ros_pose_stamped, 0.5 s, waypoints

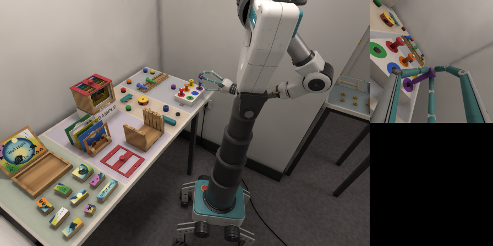R 183 -468 919, 86 -50 -5, -41 -76 50, 18, tips 0 -14 199, 14 8 199, -13 9 199. Base. Camera 180 680 1595, 5 -74 -68, -99 -11 4
pose: {position: {x: 0.1833, y: -0.4680, z: 0.9189}, orientation: {x: 0.724, y: 0.000, z: 0.597, w: 0.345}}
gripper: {position: 0.0176}
thumb: {thumb_x: 0.0000, thumb_y: -0.0138, thumb_z: 0.1986}
index: {index_x: 0.0139, index_y: 0.0077, index_z: 0.1992}
middle: {middle_x: -0.0134, middle_y: 0.0085, middle_z: 0.1986}
base: {forward: 0.0000, left: 0.0000, turn_left: 0.000}

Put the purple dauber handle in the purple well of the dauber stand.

pose: {position: {x: 0.1832, y: -0.4680, z: 0.9046}, orientation: {x: 0.724, y: 0.000, z: 0.597, w: 0.345}}
gripper: {position: 0.0030}
thumb: {thumb_x: 0.0000, thumb_y: 0.0040, thumb_z: 0.1925}
index: {index_x: -0.0129, index_y: -0.0078, index_z: 0.1868}
middle: {middle_x: 0.0123, middle_y: -0.0053, middle_z: 0.1868}
base: {forward: 0.0001, left: 0.0000, turn_left: 0.000}
